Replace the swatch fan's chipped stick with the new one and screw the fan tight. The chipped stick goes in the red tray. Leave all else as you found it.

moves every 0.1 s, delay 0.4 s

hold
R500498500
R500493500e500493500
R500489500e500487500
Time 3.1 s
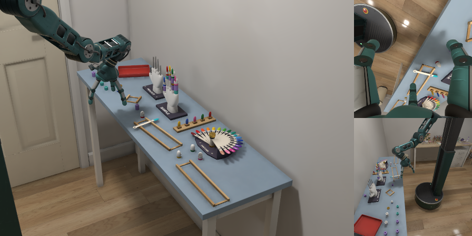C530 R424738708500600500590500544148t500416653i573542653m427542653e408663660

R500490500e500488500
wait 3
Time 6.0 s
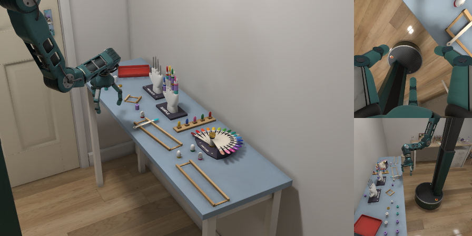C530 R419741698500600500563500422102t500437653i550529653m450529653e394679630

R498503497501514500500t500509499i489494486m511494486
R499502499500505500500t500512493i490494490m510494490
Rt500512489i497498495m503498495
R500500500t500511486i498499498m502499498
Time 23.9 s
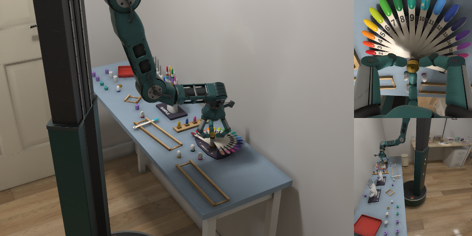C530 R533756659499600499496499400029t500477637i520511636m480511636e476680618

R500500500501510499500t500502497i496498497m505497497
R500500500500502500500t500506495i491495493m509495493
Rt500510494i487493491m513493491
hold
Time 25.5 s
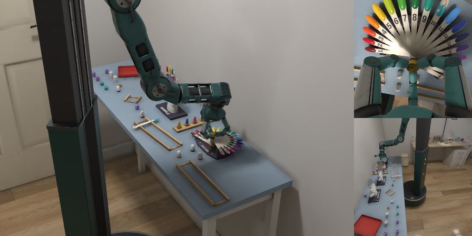C530 R533757659501600500544500410020t500482636i516509636m484509636e480679619

R499500501499441500500
R499500500499441500500
R499500500499440500500
R499500500499440500500
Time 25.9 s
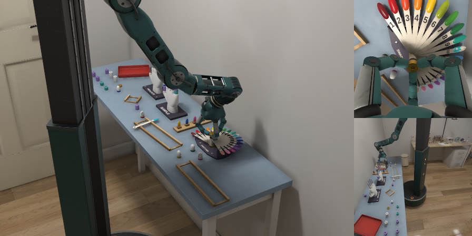C530 R533756659501600501597499478020t500482636i516509636m484509636e494672627

R499500500499440499500
R499500500499440499500
R499500500499440499500
R499500500499440498500
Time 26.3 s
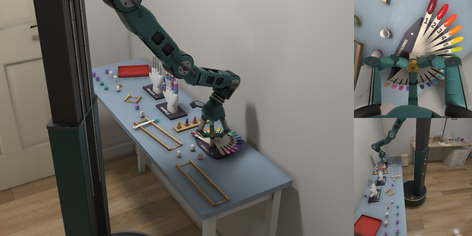C530 R533756659500600501586499552020t500482636i516509636m484509636e499667636

R499500500500440498500i489493492m511492491
R500500500500440499500
R500500499500440499500
R500500500500440498500
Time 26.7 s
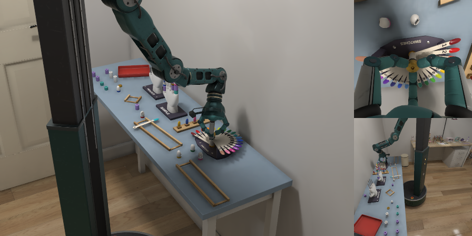C530 R533756659499600501514499599020t500481636i516509636m484509636e490671638

R500500500500439498500i490493492m511492491
R500500500501442498500t500505497i493496496m507495495
R500500500501449498500t500501499i499499499m501499499
R500500500501455498500t500499500i501500500m499500500
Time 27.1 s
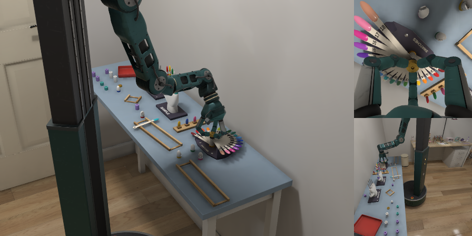C530 R533756659498600500425498566020t500481636i516509636m484509636e476679628

R501500500501466499500t500498500i501501500m498501500
R501499500501483499500t500498500i502501500m498501500
R500500500500505499500t500498500i502501500m498501500
R500500501500527499500i502501500
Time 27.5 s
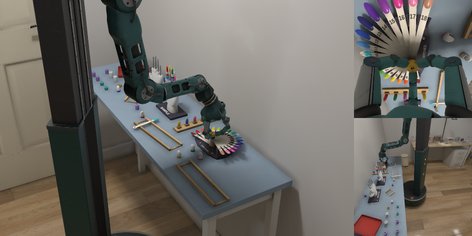C530 R532756659499600499400499492021t500481636i516509636m484509636e466682618

R501500501500540499500
R501500500500549500500
R501499500500555500500m499501500
R501499501500558500500
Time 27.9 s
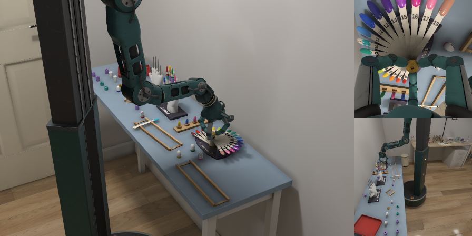C530 R532756659499600500403499475025t500478636i518510636m482510636e464682616

R501500501500559500500
R500500501499559500500i501500500
R500500501499560500500
R500500500500560501500
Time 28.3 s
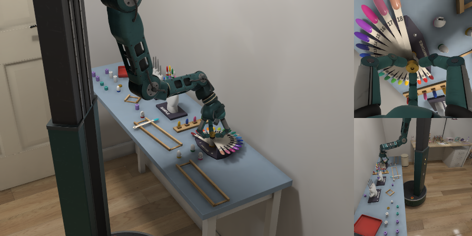C530 R533756659500600500415500553028t500478636i519511636m481511636e470681623

R500499500501559501500
R501499500500559501500
R501500499500559501500
R501500499500559500500
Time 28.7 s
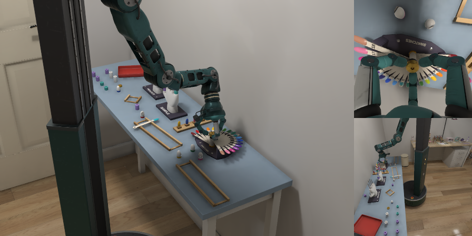C530 R533756659501600500476500597028t500478636i519511636m481511636e483675634

R500500499500559500500
R500499500500558500500
R500499500501559500500
R500500499501559500500
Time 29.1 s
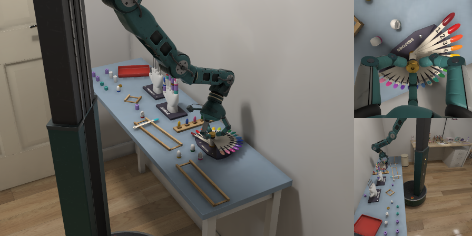C530 R533756659500600500569500572029t500478636i520511636m481511636e496668639

R500500499501559500500
R500500500500559500500
R499500500500558500500
R499500499501559500500
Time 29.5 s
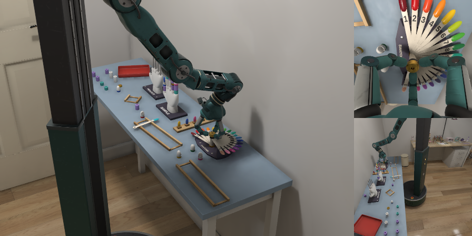C530 R533756659501600500600499492029t500478636i520511636m481511636e498669632

R499501499501559500500
R499501500500559500500
R499500500499558499500t500502500i499499500m501499500
R499500500500553499500t500505500i496498500m504498500
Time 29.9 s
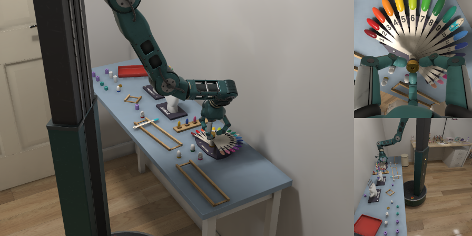C530 R533756659500600499558499418029t500478636i520511636m481511636e487676622

R500500500500547499500
R500500500500540499500t500504500i496498500m504498500
R500500500500524499500t500499500i499500500m500500501
Rt500502498i495497497m505497497
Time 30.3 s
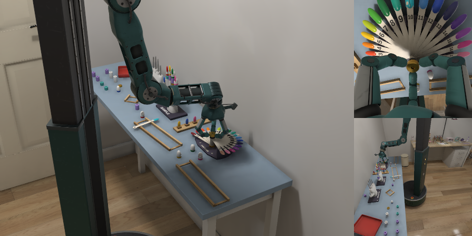C530 R533756659499600499474499403027t500478636i519511636m481511636e472681617

R500501500500501500500t500506495i491495493m509495493
Rt500510494i488493491m513493490
Rm512493492
R500499501t500508495
